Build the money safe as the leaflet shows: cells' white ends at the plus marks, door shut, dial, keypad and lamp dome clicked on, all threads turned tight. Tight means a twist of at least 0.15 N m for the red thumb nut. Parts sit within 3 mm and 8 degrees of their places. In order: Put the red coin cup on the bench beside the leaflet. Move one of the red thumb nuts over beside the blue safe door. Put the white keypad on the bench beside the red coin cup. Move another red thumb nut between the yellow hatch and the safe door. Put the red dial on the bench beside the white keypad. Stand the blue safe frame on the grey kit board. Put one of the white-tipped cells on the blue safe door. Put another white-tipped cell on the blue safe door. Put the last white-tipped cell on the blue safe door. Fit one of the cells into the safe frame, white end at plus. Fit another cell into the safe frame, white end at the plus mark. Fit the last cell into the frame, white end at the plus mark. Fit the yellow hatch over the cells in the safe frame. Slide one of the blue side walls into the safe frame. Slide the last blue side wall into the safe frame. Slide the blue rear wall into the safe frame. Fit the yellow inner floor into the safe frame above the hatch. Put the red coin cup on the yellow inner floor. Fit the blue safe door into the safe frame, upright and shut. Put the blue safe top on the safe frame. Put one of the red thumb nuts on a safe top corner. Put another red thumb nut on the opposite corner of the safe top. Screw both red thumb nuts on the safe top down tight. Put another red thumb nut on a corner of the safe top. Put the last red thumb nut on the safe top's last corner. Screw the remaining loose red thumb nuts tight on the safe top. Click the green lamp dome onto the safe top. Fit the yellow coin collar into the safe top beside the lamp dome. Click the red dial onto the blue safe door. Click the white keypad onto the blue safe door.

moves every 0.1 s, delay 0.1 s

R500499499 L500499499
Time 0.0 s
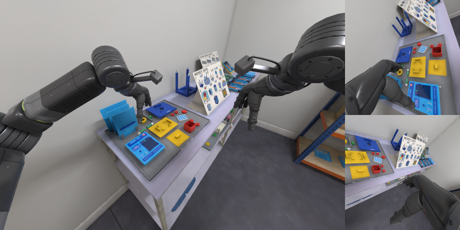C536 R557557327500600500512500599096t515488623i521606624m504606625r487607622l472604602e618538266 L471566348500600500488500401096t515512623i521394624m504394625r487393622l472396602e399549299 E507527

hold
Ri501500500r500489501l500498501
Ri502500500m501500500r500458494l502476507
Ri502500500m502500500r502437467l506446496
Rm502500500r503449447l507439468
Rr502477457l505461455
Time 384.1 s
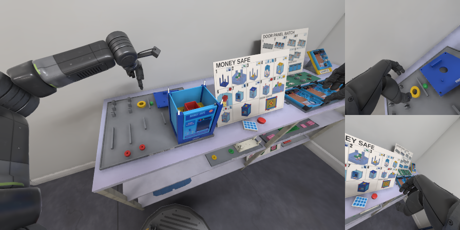C546 R607550317513597522550474583031t515524624i521569626m504569625r488570622l472572609e633536226 L461575380499599510520510403060t515490624i524416625m506415625r490460566l479461560e399538304 E512538

L529518526498497499500t500496500i500505500m500505500
L529518525497498499500t500496500i500505500m500505500
L529518525497498499500t500494500i500505500m500505500
R499499499 L529518525498497499500t500496500i500505500m500505500
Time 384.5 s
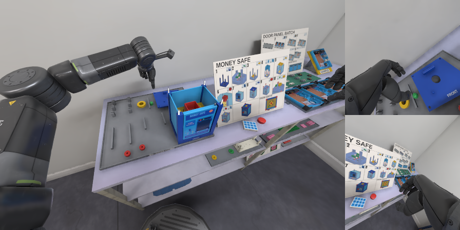C546 R608550317513597522551474582031t515524624i521569626m504569625r488570622l472572609e633537225 L473583390500600506524505403049t515486624i524423625m506421625r490460566l479461560e414541312 E512538

L530518525498497499500t500494500i500505500m500505500e548507514
L529518525498497500500t500496500i500505500m500505500e549508510
L527517524498497500500t500496500i500505500m500505500e551509507
L520518518t500496500i500505500m500505500
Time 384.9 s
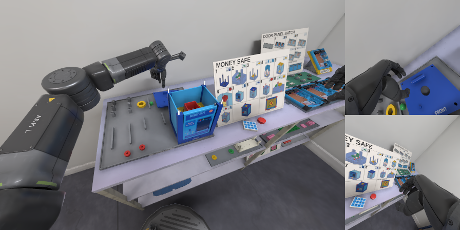C546 R608550317513597522551474582031t515524624i521569626m504569625r488570622l472572609e633536225 L484591400500600502528502404036t515480624i524429626m506428625r490460566l479461560e432544318 E512538

L513517512500499499500t500496500i500503500m500504500
L505513506t500496500
L501507502t500495499i500503499m500503499r500500499l500500499
L499502500t501487497i499507498m500507498r500500497l500500497
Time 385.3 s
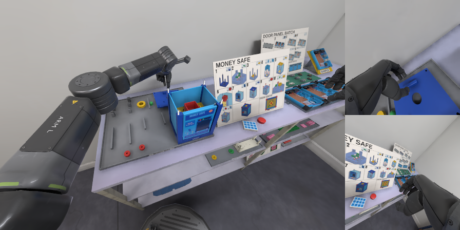C546 R608550317513597522551474582031t515524624i521569626m504569625r488570622l472572609e633537225 L489597404501600501529500404028t515475624i524433625m506432625r490460566l479461560e444548319 E512538

L499500499500500500500t500499500i500499500m501500500r500499500l500501500
Lr500500501l500500501
Lm500496501
hold
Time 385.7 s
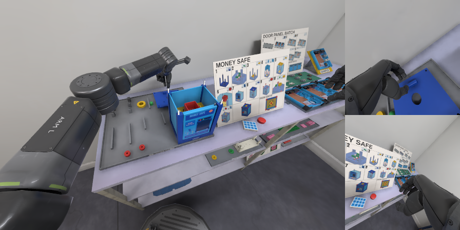C546 R608550317513597522551474582031t515524624i521569626m504569625r488570622l472572609e633537225 L489598404501600500529500404024t515472624i524433625m507433625r490460566l478461559e444549319 E512538

hold
hold
R497498499 L498499499
R496498499 L497499499
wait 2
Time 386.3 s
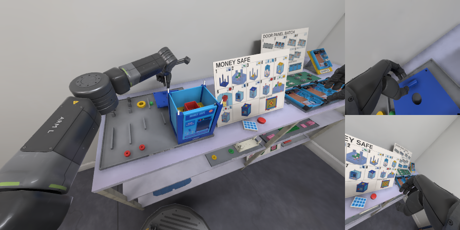C546 R608550317513597522551474582031t515524624i521569626m504569625r488570622l472572609e633536225 L489598404501600501529500404026t515473624i524433625m506433625r490460566l478461560e444549319 E512538

hold
L499510499
L498522499
L498527499
L498522499
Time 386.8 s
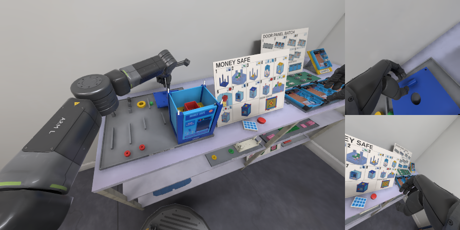C546 R607550317513597522551474582031t515524624i521569626m504569625r488570622l472572609e633536225 L489602404501600500529500404026t515473624i524432625m506433625r490460566l478461560e444551319 E512538

L499512499
hold
hold
Lt500497500i500502500m500502500
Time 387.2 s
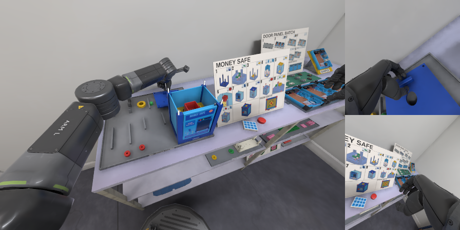C546 R607550317513597522551474582031t515524624i521569626m504569625r488570622l472572609e633536225 L489608404501600500529500404026t515473624i524432625m506433625r490460566l478461560e444554319 E512538

Lt500495500i500505500m500505500
hold
Lt500496500i500505500m500505500
Lt500497500i500505500m500505500
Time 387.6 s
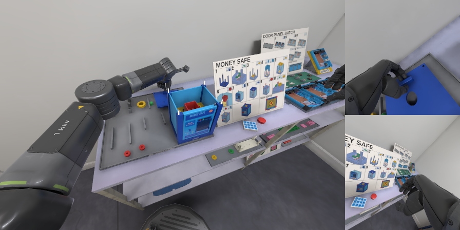C546 R608550317513597522551474582031t515524624i521569626m504569625r488570622l472572609e633536225 L489608404501600501529500404017t515469624i524437625m506437625r490460566l478461560e444554319 E512538

Lt500497500i500505500m500505500
Lt500496500i500505500m500505500
Lt500501500i500505500m500505500
Lt500499500i500501500m500501500
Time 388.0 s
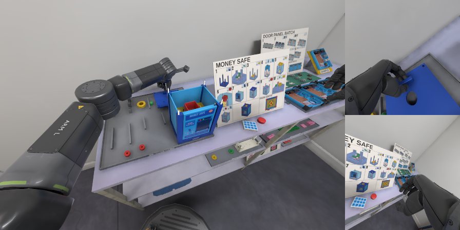C546 R607550317513597522551474582031t515524624i521569626m504569625r488570622l472572609e633536225 L489608404501600501529500404010t515467625i524442626m506442626r490460566l478461560e444554319 E512538

Lt502483494i498507497m500507496r500500499l501500499
Lt504467486i497513494m499513493r500500497l501500497
Lt505460478i496519491m499518489
Lr500500497l501500497
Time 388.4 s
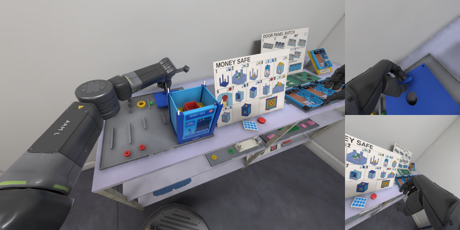C546 R607550317513597522551474582031t515524624i521569626m504569625r488570622l472572609e633536225 L489608404501600500529500404006t515465624i523444625m506444625r490460564l479461558e444554319 E512538

Lt506462479i497520490m500519489r500500497l501500498
L499498499i499521490l500500498
L499495499t505463480r500500497l500500498
L499490499
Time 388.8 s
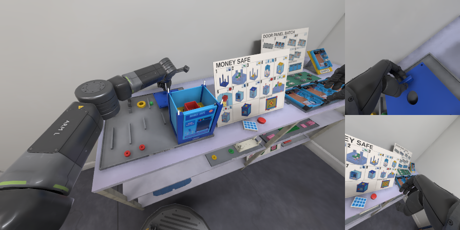C546 R607550317513597522551474582031t515524624i521569626m504569625r488570622l472572609e633536225 L489608404501600501529500404005t516464624i524443625m504444625r490460561l479460555e444554319 E512538

L499480499t504462479r500499497l500499498
L498471499
L499466499e503482500
L499469498i495520491r500499498l500499498e502483499
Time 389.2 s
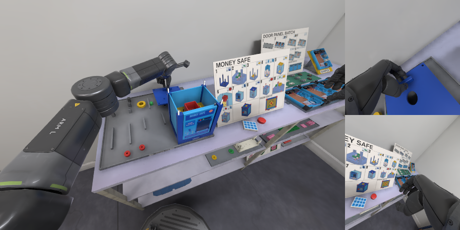C546 R607550317513597522551474582031t515524624i521569626m504569625r488570622l472572609e633536225 L489600404501600501529501404005t516465624i525444625m504444625r490460558l478460553e443551319 E512538

L499478499
L499488499
Li500522490m501517491r499498499
L499497499t502462479i501523489m501515491
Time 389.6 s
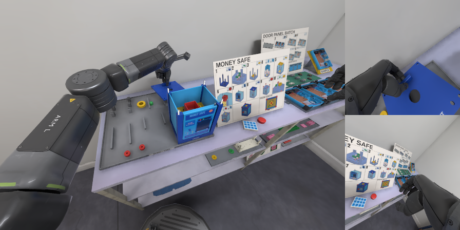C546 R607550317513597522551474582031t515524624i521569626m504569625r488570622l472572609e633536225 L489593404501600501529500404005t517464624i518442625m504446624r490459556l478459551e444546319 E512538

hold
Li494520490
Li494517492m498519489
L500487497
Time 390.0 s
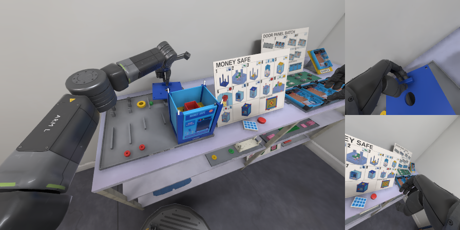C546 R607550316513597522551474582031t515524624i521569626m504569625r488570622l472572609e633536225 L489593404501600501529500404005t514465624i527446624m507442625r490457556l478459551e444546319 E512538

L502468494499499499500
L504449491499499498500
L505443489499499497500t508461479i492513494m496521488
L504444489e506473494
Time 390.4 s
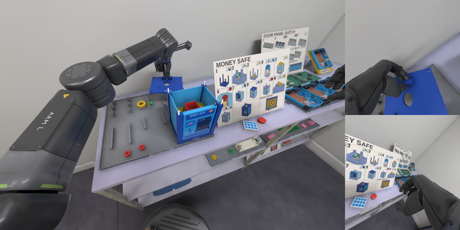C546 R607550316513597522551474582031t515524624i521569626m504569625r488570622l472572609e633536225 L490580402502600500530499405005t512465624i528448624m508442625r490457556l478459551e444542318 E512538

L504445490500500498500t509461479i492514493e510470494
L505447488500500498500
L507451484500500498500
L509459478499500498500t509461479i494517492m496521488
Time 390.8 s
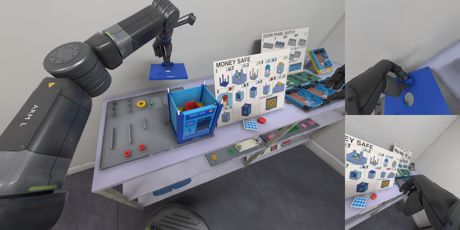C546 R607550316513597522551474582031t515524624i521569626m504569625r488570622l472572609e633536225 L492559398505600500530499405005t513464624i525446625m509442625r490457556l478459551e446531316 E512538

L511468473499500498500
L512477467
L513484463500499499500
L515490458t510460479i491516492
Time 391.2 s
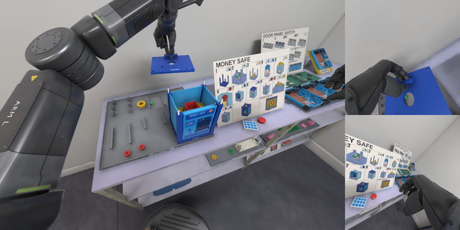C546 R607550317513597522551474582031t515524624i521569626m504569625r488570622l472572609e633536225 L497548387507600500530498405005t513465624i529448624m507442625r490457556l478459551e445524314 E512538

L517495455499500498500e489493497
L518498453499500498500e492492497
L518499452t508461478m499517490
L518498451t503461478i502521490m499514492
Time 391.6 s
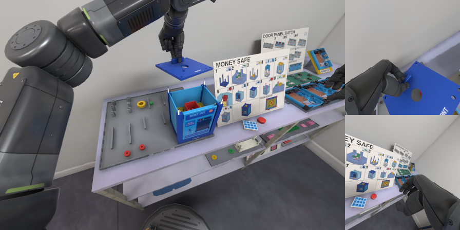C546 R607550317513597522551474582031t515524624i521569626m504569625r488570622l472572609e633536225 L505546370509600500531497405004t521464624i517443625m506448623r490457556l478459551e440521313 E512538

L518499452499500499500
L517501456499500498500t498463479i502524488m500510494e502489495
L513506464e501487494
L508509476t496463479m500512493
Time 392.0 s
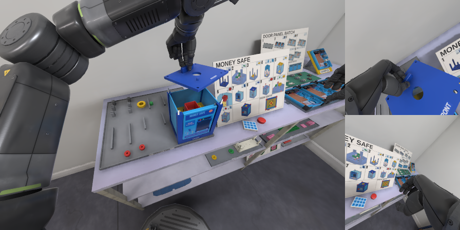C546 R607550317513597522551474582031t515524624i521569626m504569625r488570622l472572609e633536226 L512547352510599500531497405003t522463624i521441626m503448623r490457556l478459551e439519311 E512538

L503512488
L500511496
R499499500 Lt496463479
L499501500
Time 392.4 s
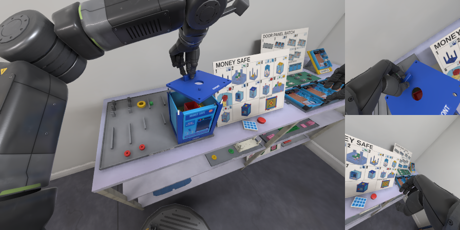C546 R607550317513597522551474582031t515524624i521569626m504569625r488570622l472572609e633536226 L513551348510599500531496405003t521463624i521441626m502449623r490457556l478459551e439518311 E512538

L499499499t495463479i498525488
hold
Lt494463480
Lt495462479i496522490m504515491
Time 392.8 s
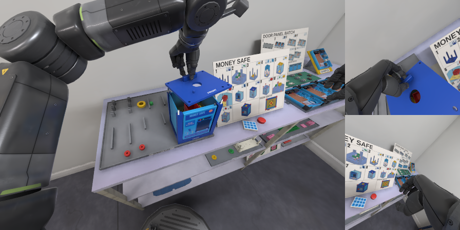C546 R608550317513597522551474582031t515524624i521569626m504569625r488570622l472572609e633536226 L513552348510599499531496405005t518465624i524443625m501447624r490457556l478459551e439518311 E512538

Li496519491
hold
hold
Li503521490m501516491
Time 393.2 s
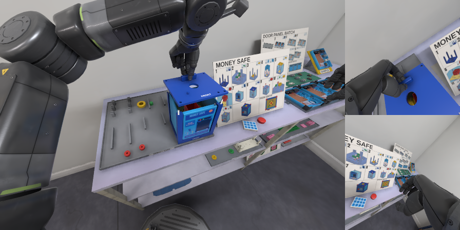C546 R608550317513597522551474582031t515524624i521569626m504569625r488570622l472572609e633536226 L513552348510599499531496405005t512465624i516444624m504445624r490457556l478459551e439518311 E512538

hold
hold
L499503499500499499500i498517492m498518491
L500507499500499498500t506462480i498514493
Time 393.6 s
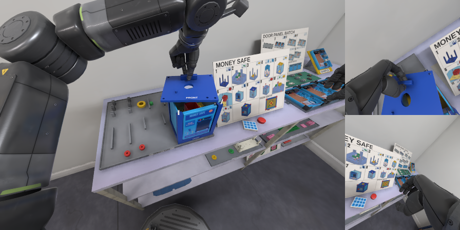C546 R608550317513597522551474582031t515524624i521569626m504569625r488570622l472572609e633536226 L513552348511599499531496405004t507464623i522448624m508441625r490457556l478459551e439518311 E512538

L500509500t511463481i498511494m497523488
L500507500t514464482i498510495m501525486
L500504500500500499500
Lt516464482i499511495
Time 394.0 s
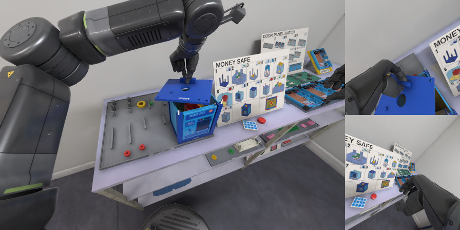C546 R608550317513597522551474582031t515524624i521569626m504569625r488570622l472572609e633536226 L514555349512599500532496405002t503462622i521450623m507440626r490457556l478459551e439520312 E512538

L499499499
Lt518464481i498510495
hold
hold
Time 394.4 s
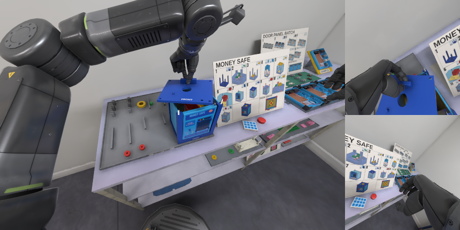C546 R608550317513597522551474582031t515524624i521569626m504569625r488570622l472572609e633536226 L514556349513599500532496405003t505463622i522449623m507441626r490457556l478459551e438521312 E512538

Lt517463480i498512494m497524486
hold
Lt518463480i499513494
hold
